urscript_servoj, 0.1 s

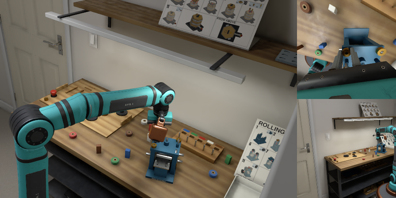R joints 15 -1 98 0 82 126, 629 -156 165, 0 0 -100, 63 -78 0, 24. Base. Camera -253 -735 1014, 68 51 -53, 64 -77 9
servoj([0.2679, -0.0144, 1.7120, -0.0004, 1.4392, 2.1918])
rq_move(199)
set_base([0.000, 0.000, 0.0000])

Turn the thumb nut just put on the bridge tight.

servoj([0.2678, -0.0138, 1.7118, 0.0001, 1.4393, 2.0919])
rq_move(218)
